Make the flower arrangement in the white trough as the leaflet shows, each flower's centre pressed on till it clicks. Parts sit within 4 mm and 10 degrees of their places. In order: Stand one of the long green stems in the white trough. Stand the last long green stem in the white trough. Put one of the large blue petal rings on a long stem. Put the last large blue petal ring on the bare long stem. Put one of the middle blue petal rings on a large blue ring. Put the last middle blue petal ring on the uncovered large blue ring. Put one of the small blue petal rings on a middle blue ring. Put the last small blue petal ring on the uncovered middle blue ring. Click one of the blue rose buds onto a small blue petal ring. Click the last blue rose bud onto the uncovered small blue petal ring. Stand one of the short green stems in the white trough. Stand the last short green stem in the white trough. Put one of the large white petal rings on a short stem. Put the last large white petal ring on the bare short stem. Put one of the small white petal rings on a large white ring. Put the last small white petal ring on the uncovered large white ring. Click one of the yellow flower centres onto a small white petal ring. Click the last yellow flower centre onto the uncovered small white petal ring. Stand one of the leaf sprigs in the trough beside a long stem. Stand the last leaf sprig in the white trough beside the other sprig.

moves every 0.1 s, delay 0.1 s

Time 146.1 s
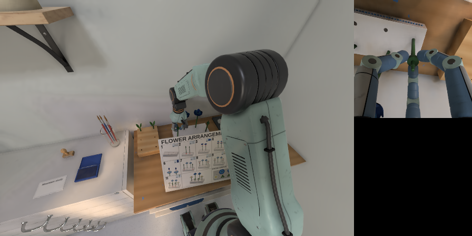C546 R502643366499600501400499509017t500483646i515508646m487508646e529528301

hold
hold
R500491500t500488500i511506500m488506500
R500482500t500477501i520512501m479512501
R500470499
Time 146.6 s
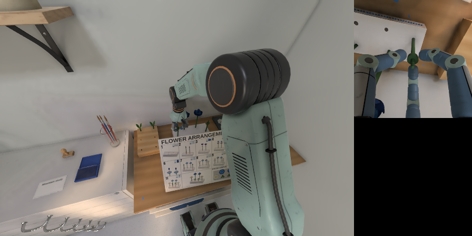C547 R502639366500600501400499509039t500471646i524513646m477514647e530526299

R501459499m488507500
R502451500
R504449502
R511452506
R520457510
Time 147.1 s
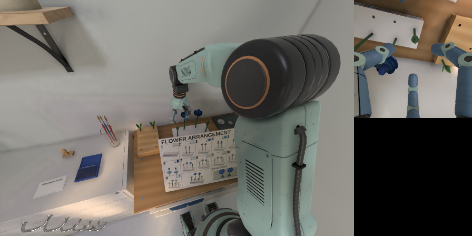C546 R505614368500600501400499509064t500460647i535520647m465520647e534520291

R532470515500504500500
R541483520500507500500
R545498523499509500500
R545509523499509499500
R546515523500508499500
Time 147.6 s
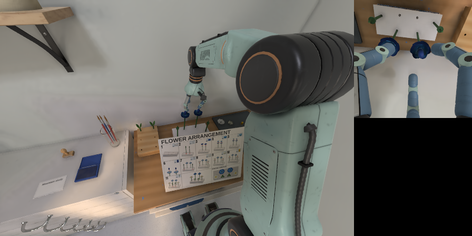C547 R526607378499600500402499521064t500460647i535520647m465521647e540521294

R545517522501507500500
R545518522501507500500
R543518521500507499500
R543518522500507499500
R544518522501507499500
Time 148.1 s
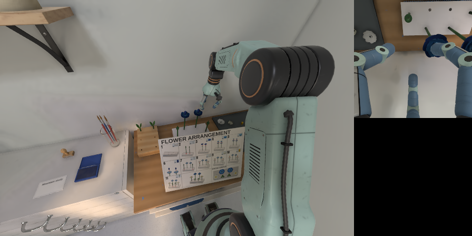C547 R551617390499600500406499534064t500460647i535520647m465521647e548529306

R544520522501508499500
R542521521500508499500
R541525520500510500500
R539530519501511500500
R535535517501509499500
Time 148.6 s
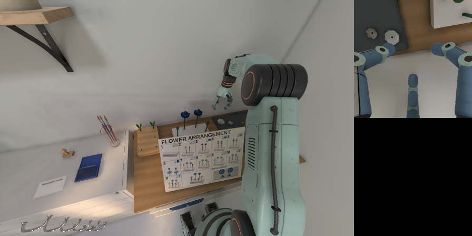C547 R574630401499600500414499550064t500460647i535520647m465521647e558542319

R529539515500507499500
R523544512500506500500
R518547509501506500500
R512547506501506499500
R506541504501506499500
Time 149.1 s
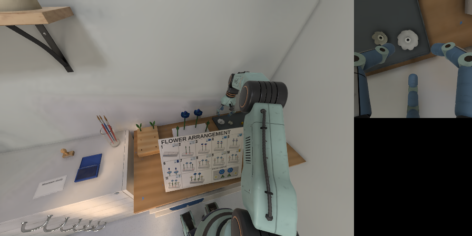C547 R586654406500600500420500561064t500460647i535520647m465521647e565558328

R503531502501504500500
R501520500500502500500
R500509500500501500500
hold
R500500500
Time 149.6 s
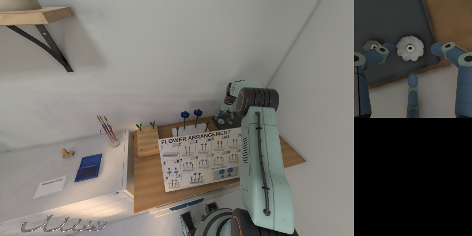C546 R587664407500600500423500564064t500460647i535520647m465521647e566564331

hold
R500501500
R501505500500499500500
R502510500500498500500
R503515500500497500500
R503518500500497500500
R502516500
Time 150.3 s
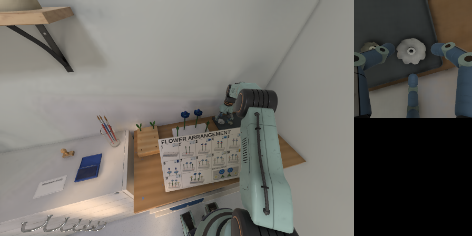C546 R588669407500600500421500561064t500460647i535520647m465521647e567568332

R501510500
R501505500
hold
hold
hold
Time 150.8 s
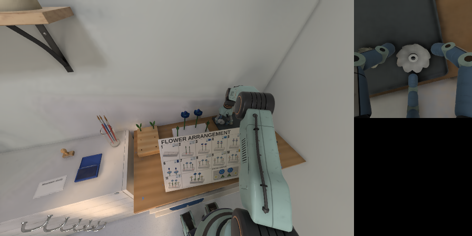C547 R588673407500600500421500561064t500460647i535520647m465521647e568569333

Rt500505500i495497500m504497500
R499500499
Rm504497500
Rt500503499i497498499m504498499
R500496500t500501500i499500500m502499500
R500488500
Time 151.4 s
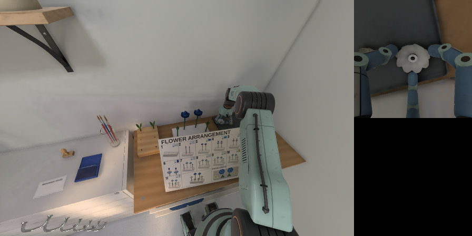C547 R588672407500600500421500561054t500465646i530517647m469518646e568568332

R498477498
R494466494
R486461488m502499500
R476462481
R470463477500499500500i500499500
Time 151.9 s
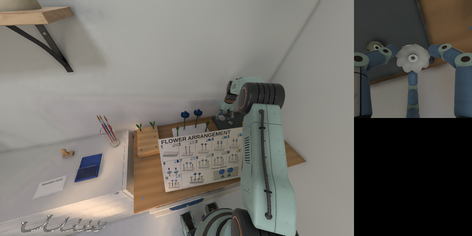C547 R582655402500600500421500561054t500465647i530518647m469518647e563553326

R468464475m502499499
R469465475i499499499
R470465475m502499499
R469465475499499500500t500501499
R469465475m502499500
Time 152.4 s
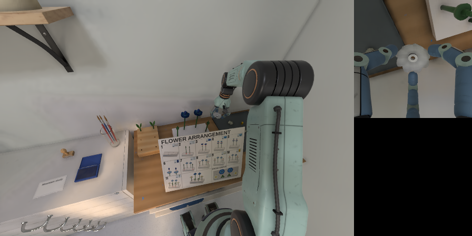C547 R565635388500600501420500560054t500465647i531517646m470517646e553533311

R469466476t500502500
R472469478t500502500
R478474482i497499500m504498499
R484482487m503498499
R491490493
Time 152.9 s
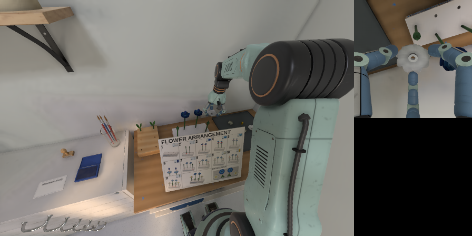C546 R552620378500600501420500559053t500465647i530517647m470517647e548522297

hold
R499500500t500501500i498500500m502499500
Ri499500500m501499500
R500500500t500500499
R500504500
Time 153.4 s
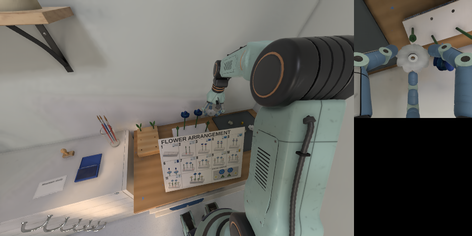C546 R551619377500600500420500559054t500465647i530517647m470517647e547522297

R500513500m501500500
R500521499t500502500i498499499m503499499
R500527499
R500525499
R500519500
